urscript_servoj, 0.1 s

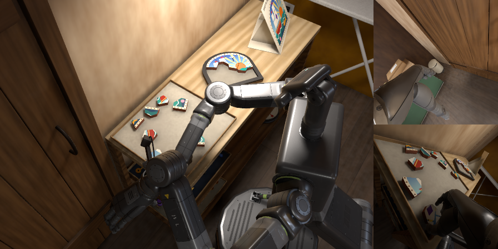R joints 95 -16 -101 66 82 -115 161, 446 83 34, 0 0 -100, 18 -98 0, 36, tips 15 12 125, 15 83 126, 6 44 74, -10 40 66, -21 39 59. L joints 129 64 -80 102 74 -115 66, 448 398 363, 0 -1 -100, -76 -65 1, 96, tips 15 12 123, 21 -106 124, 4 -106 125, -13 -107 122, -28 -104 102. Torso joints 217. Base. Camera 189 665 1240, 20 -54 -82, -95 -33 -1
servoj([1.6664, -0.2860, -1.7611, 1.1550, 1.4231, -2.0067, 2.8026]) # right
rq_move(159) # right
set_thumb([0.015, 0.012, 0.125]) # right
set_index([0.015, 0.083, 0.126]) # right
set_middle([0.006, 0.044, 0.074]) # right
set_ring([-0.010, 0.040, 0.066]) # right
set_little([-0.021, 0.039, 0.059]) # right
servoj([2.2591, 1.1136, -1.3962, 1.7776, 1.2997, -2.0141, 1.1578]) # left
rq_move(0) # left
set_thumb([0.015, 0.012, 0.123]) # left
set_index([0.021, -0.106, 0.124]) # left
set_middle([0.004, -0.106, 0.125]) # left
set_ring([-0.013, -0.107, 0.122]) # left
set_little([-0.028, -0.104, 0.102]) # left
set_torso([0.217])
set_base([0.000, 0.000, 0.0000])

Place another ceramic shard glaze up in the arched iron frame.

servoj([1.6551, -0.2882, -1.7639, 1.1525, 1.4132, -2.0027, 2.8057]) # right
rq_move(171) # right
set_thumb([0.015, 0.015, 0.125]) # right
set_index([0.015, 0.080, 0.126]) # right
servoj([2.2605, 1.1133, -1.3953, 1.7773, 1.3001, -2.0153, 1.1573]) # left
set_base([0.000, 0.000, 0.0001])
